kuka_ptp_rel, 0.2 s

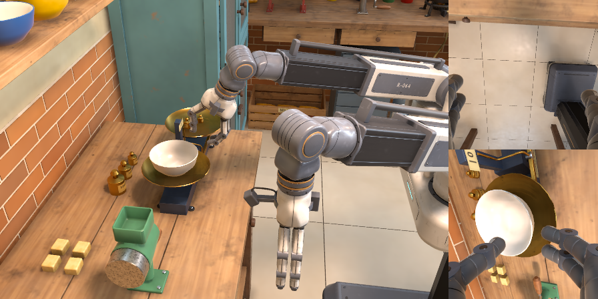R joints -27 104 216 -16 -83 -145, 707 85 246, 43 -9 -90, -89 15 -44, 40, tips 0 -29 145, 12 28 146, -12 28 146. L joints 40 112 161 0 -112 50, 462 520 284, 0 0 -100, 0 -100 0, 126, tips 0 75 145, 12 -74 147, -12 -74 147. Torso joints 664. Camera 479 1120 896, 14 -82 -55, -99 -15 -1

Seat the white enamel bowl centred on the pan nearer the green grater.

R: PTP_REL {A1 0.08, A2 0.66, A3 -0.4, A4 0.05, A5 -0.61, A6 -0.26}
R: GRIP(39.9)
